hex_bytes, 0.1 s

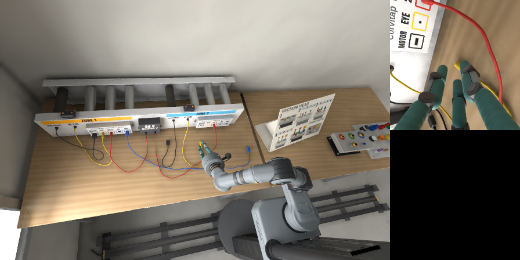R 206 965 402, -17 59 79, 91 41 -11, 25. Base. Camera 1004, 15 88 45, 99 -16 0

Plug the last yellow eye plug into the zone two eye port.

7E2816846800800800CEB800800800
